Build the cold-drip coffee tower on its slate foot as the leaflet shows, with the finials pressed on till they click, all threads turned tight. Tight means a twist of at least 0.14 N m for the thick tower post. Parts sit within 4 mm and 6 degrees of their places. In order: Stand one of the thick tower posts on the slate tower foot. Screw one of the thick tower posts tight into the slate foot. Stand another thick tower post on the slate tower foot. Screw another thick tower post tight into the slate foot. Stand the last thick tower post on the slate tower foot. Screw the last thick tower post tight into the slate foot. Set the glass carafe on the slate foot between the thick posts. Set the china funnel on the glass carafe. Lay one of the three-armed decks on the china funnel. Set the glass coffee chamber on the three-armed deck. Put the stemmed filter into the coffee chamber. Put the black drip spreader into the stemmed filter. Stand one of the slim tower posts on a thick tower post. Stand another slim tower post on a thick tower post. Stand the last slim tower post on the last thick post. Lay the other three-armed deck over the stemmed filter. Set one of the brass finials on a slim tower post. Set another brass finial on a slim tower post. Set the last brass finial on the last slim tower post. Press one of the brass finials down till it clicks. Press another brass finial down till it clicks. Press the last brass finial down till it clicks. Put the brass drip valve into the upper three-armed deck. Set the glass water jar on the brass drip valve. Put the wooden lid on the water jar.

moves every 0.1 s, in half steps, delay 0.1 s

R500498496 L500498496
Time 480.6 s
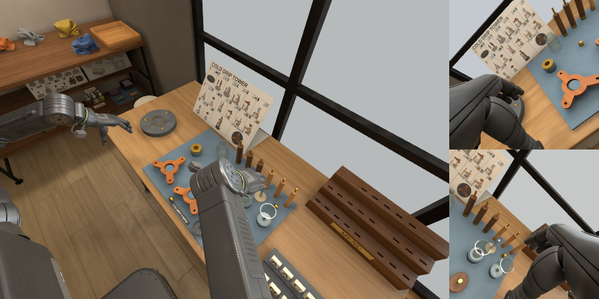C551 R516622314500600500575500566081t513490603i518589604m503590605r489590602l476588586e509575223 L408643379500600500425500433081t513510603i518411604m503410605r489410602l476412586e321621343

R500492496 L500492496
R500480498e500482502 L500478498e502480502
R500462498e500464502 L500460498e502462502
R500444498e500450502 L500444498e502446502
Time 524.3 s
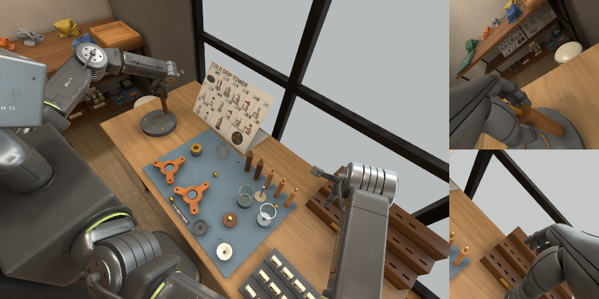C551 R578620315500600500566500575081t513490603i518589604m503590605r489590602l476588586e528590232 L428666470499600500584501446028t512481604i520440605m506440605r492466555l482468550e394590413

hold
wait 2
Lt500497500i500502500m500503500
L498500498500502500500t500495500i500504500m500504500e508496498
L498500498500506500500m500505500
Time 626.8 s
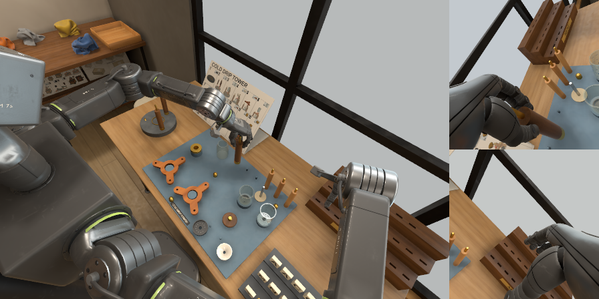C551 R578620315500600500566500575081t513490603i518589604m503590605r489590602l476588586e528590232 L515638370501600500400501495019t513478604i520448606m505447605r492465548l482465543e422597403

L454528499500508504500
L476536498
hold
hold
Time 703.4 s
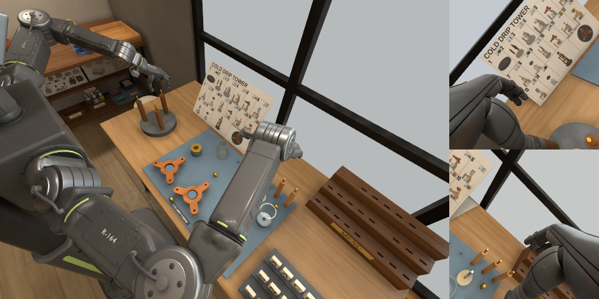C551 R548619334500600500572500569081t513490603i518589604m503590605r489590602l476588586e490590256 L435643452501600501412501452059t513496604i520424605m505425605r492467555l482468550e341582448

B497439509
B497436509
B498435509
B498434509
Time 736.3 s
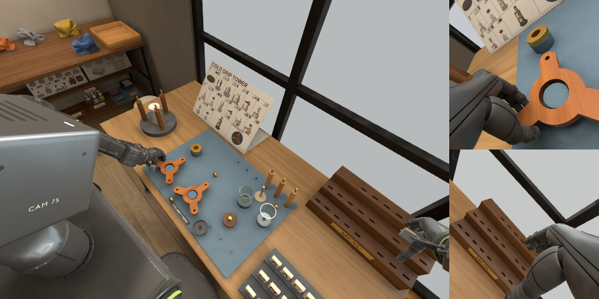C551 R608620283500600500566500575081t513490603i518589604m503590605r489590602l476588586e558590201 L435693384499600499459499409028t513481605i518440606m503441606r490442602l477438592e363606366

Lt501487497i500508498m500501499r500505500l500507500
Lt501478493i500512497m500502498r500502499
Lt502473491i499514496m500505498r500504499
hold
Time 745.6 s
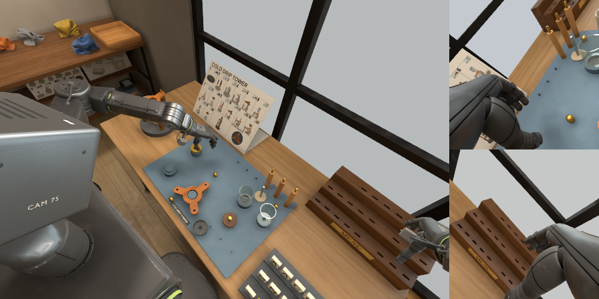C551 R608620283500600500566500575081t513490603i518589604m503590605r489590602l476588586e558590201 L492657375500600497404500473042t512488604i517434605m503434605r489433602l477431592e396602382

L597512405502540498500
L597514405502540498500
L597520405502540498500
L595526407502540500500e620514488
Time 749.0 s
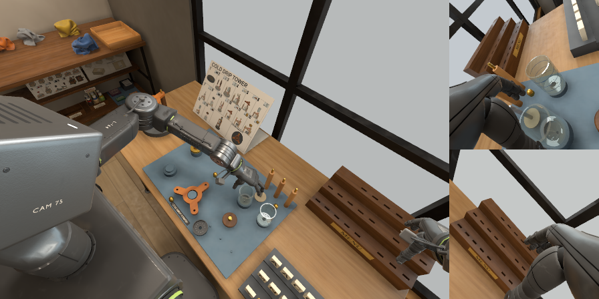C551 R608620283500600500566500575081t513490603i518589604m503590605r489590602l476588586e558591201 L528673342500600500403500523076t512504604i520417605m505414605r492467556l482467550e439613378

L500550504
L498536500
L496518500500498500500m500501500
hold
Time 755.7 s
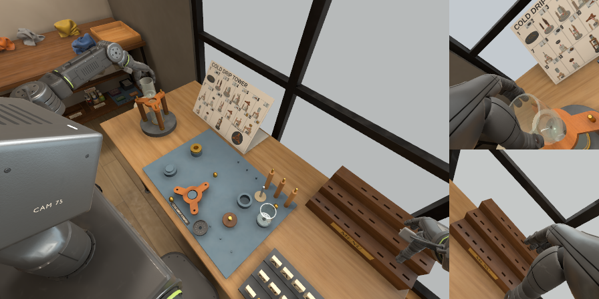C551 R608620284500600500566500575081t513490603i518589604m503590605r489590602l476588586e558591201 L418638455499600500435500424051t512492604i520428605m505428605r491465547l482465543e370599372

L500510498
L500512496
L500512496
L500512496
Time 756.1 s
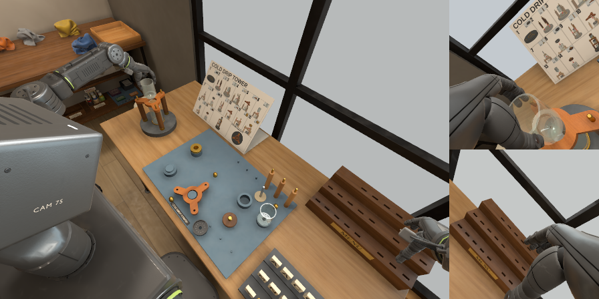C551 R608620284500600500566500575081t513490603i518589604m503590605r489590602l476588586e558591201 L419640455499600500435500424051t512492604i520428605m505428605r491465547l482465543e370600372

L500512498
L500510498
L500510498
L500512498
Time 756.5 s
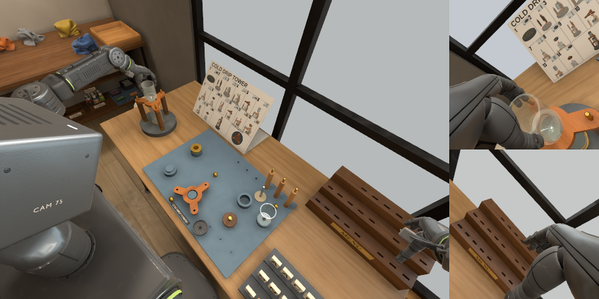C551 R608620284500600500566500575081t513490603i518589604m503590605r489590602l476588586e558591201 L419642455499600500435500424051t512492604i520428605m505428605r491465547l482465543e370600372

L498512498
L498512498
L500510498
L500512496
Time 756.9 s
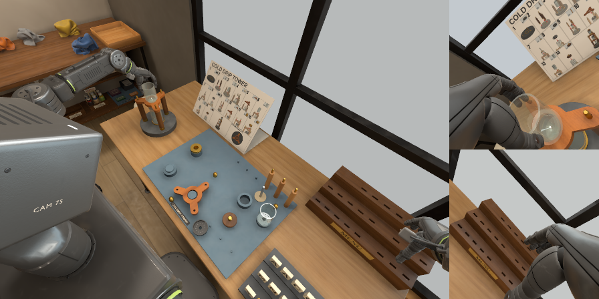C551 R608620284500600500566500575081t513490603i518589604m503590605r489590602l476588586e558591201 L419645455499600500435499424051t512492604i520428605m505428605r491465547l482465543e370601372

L500512496i498512499m501510499r500499500
L498512496
L498508498
hold
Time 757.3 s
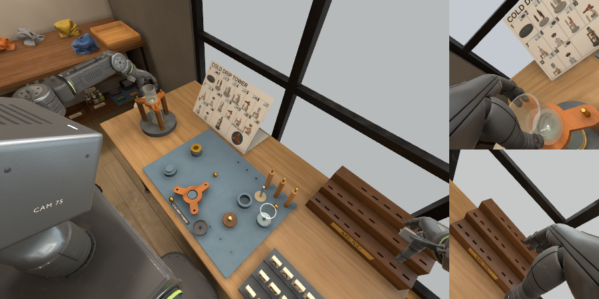C551 R608620283500600500566500575081t513490603i518589604m503590605r489590602l476588586e558591201 L419647455499600500435500424051t512491604i520428605m506428605r492464547l482464543e370601372

L500498498
hold
hold
hold
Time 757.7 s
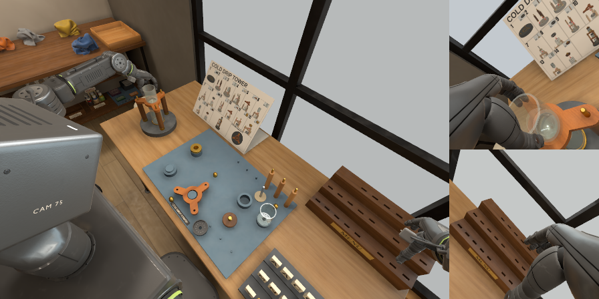C551 R608620284500600500566500575081t513490603i518589604m503590605r489590602l476588586e558591201 L419647455499600500435499424051t512492604i519428605m506428605r492464547l482464543e370601372

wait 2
Lt501486499i499507500m500506499
Lt500498500i500501500m500501500
L498498498t500501500i500499500m500499500
L498492498t500501500i500498500m500498500
L498474498t500502500i500498500m500498500
L502454496t500502500i500498500m500498500
L512438484500502500500t500509500i500494500m500493500r500501502l500501502
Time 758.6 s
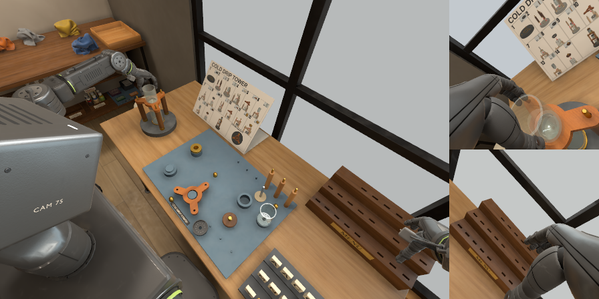C551 R608619284500600500566500575081t513490603i518589604m503590605r489590602l476588586e558591201 L419644455499600500435500424057t512495604i520425605m506425605r492464547l482464543e370601372

L528432466500506500500t500507500m500494500r500501503l500501503
L551442439500508500500i500497500m500497500r500503504l500501503
L571458415500510500500t500501500r500501505l501502504
L583480401500512500500l500501503
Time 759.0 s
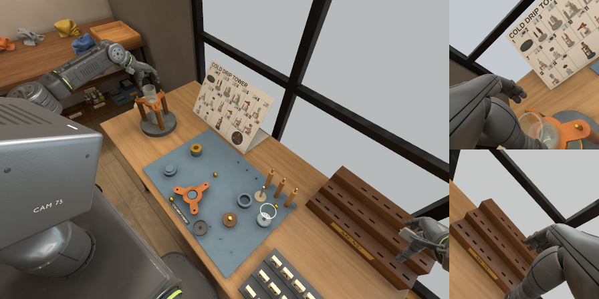C551 R608620284500600500566500575081t513490603i518589604m503590605r489590602l476588586e558591201 L427634447499600501432500426069t512502605i520420605m506420605r492467551l482466546e367599370

L589494395498514500500l500500502
L589506393498514498500r500500502l500500501
L591512393498514498500t500499500l501501502
L591516393498514498500r500500502l501501502
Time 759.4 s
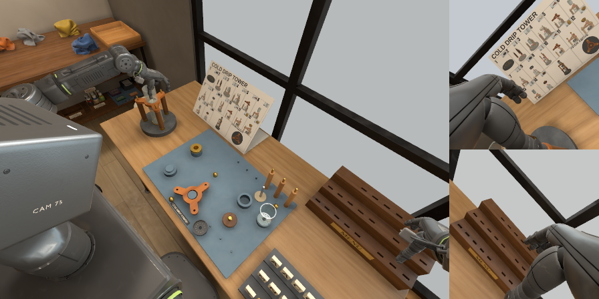C551 R608620283500600500566500575081t513490603i518589604m503590605r489590602l476588586e558591201 L442634429499600501427500432069t512502605i520420605m506420605r492466554l482467549e365599369

L593518395498514500500
L593520395498514500500e530498520
L595520397498514500500e540496523
L597520401498514498500e546496527
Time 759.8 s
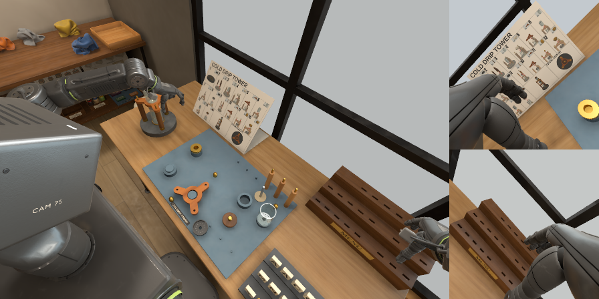C551 R608619283500600500566500575081t513490603i518589604m503590605r489590602l476588586e558590201 L458637411499600501422499438068t512501605i520420605m506420605r492466556l482467550e370599372

L597520403498514498500e558498533
L599520407498514498500
L601518407500514500500
L603518411500514500500
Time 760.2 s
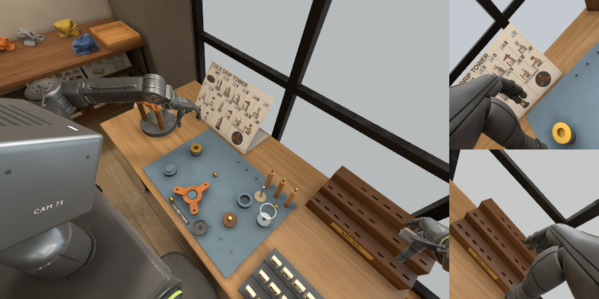C551 R608620283500600500566500575081t513490603i518589604m503590605r489590602l476588586e558591201 L476641394499600500417499445068t512501605i520420605m506420605r492466556l482467550e381599378

L605518413500514498500
L607520414498514498500
L609518416500514498500e618506522
L609518418500514498500e624502514
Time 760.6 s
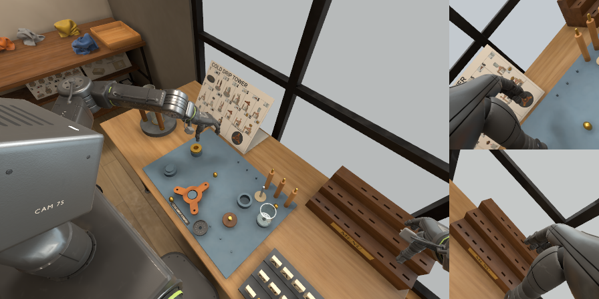C551 R608620283500600500566500575081t513490603i518589604m503590605r489590602l476588586e558591201 L495644380499600500412499452068t512501605i520420605m506420605r492466556l482467550e400601383

L611518422500514498500e628502504
L611522424500514498500
L611524426500512498500
L611528428500512498500
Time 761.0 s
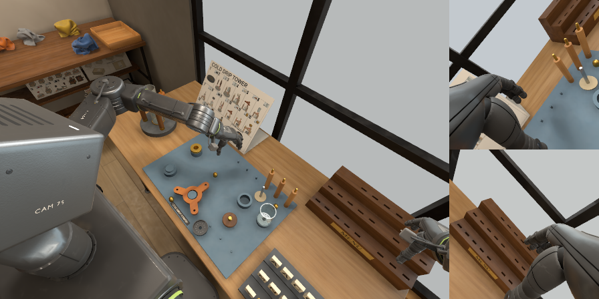C551 R608620283500600500566500575081t513490603i518589604m503590605r489590602l476588586e558591201 L515648366499600500409499459068t512501605i520420605m506420605r492466556l482467550e422602383

L609534430500512498500
L607546430500514498500e615528460
L601558435500512498500e607530454
L589574443500512498500
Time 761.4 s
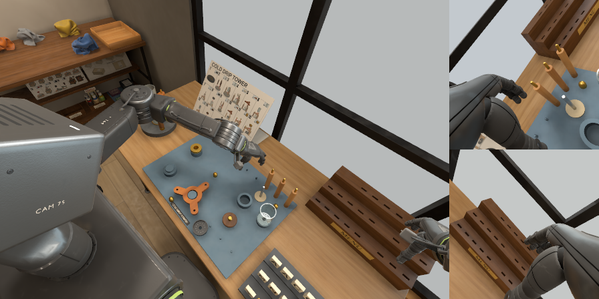C551 R608620283500600500566500575081t513490603i518589604m503590605r489590602l476588586e558591201 L535656354499600500406499466068t512501605i520420605m506420605r492466556l482467550e443606377

L573588453500510498500
L548586469
L524574484
L506546496502502498500
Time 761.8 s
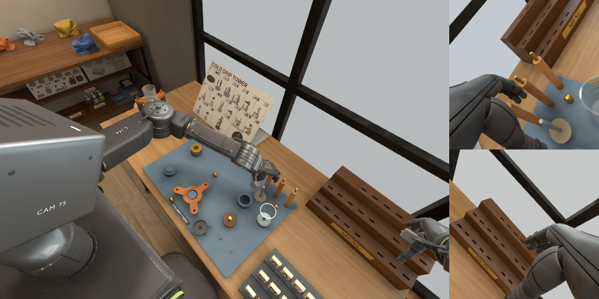C551 R608620283500600500566500575081t513490603i518589604m503590605r489590602l476588586e558591201 L545670347499600499404499471068t512501605i520420605m506420605r492466556l482467550e454614370

hold
hold
hold
hold
hold
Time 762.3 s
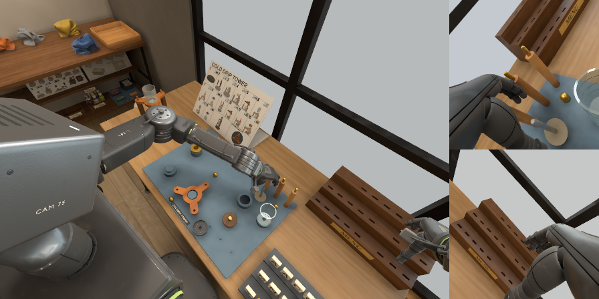C551 R608620283500600500566500575081t513490603i518589604m503590605r489590602l476588586e558591201 L545673347499600500404499471068t512501605i520420605m506420605r492466556l482467550e454616369

hold
L496498502
L494498502
hold
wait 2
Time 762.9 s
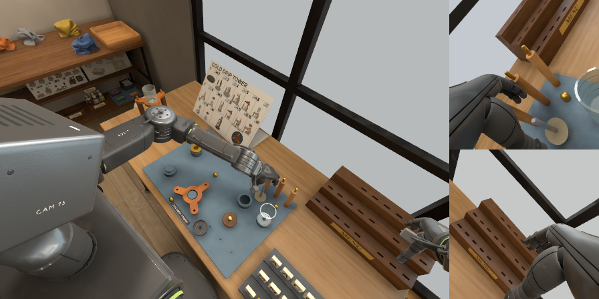C551 R608620283500600500566500575081t513490603i518589604m503590605r489590602l476588586e558591201 L545673348499600500404499471068t512501605i520420605m506420605r492466556l482467550e453616370

L498508504t500498500i500503500m500502500
L500520506t500492500i500509500m500508500
L500528506t500489500i500512500m500512500
L500530502t500489500i500512500m500512500
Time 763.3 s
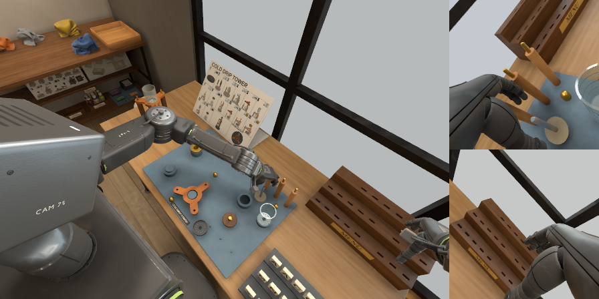C551 R608620283500600500566500575081t513490603i518589604m503590605r489590602l476588586e558591201 L545676348499600500404499471054t512494605i520428605m506427606r492466556l482467550e454618369

L498530502500498500500t500489500i500512500m500512500e502512494
L496528500t500490500i500511500m500512500e504510494
L496520500t500490500i500505500m500506500
Lt500497500i500504500m500505500
